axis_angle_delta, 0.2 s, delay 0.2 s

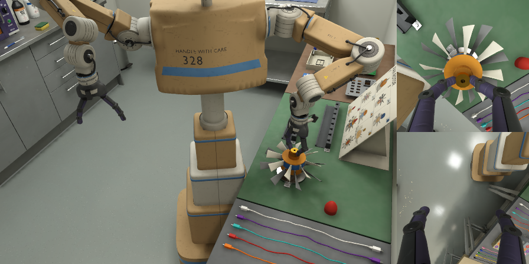R 272 -385 1167, 0 0 -100, 0 100 0, 126, tips 0 -74 146, 0 74 147. L 228 303 915, 0 0 -100, 89 46 0, 22, tips 0 20 146, 0 -19 146. Base. Camera 1166 -28 1809, -77 -3 -63, 2 100 -8

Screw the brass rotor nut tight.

right position: 0.0 0.0 0.0
left position: 0.0 0.0 0.0; rotation: 0.00 0.00 -1.00 36.5; gripper: 0.7; thumb: 0.0 -1.4 -0.5; index: 0.0 2.0 -0.8
base: 0.0 0.0 0.0
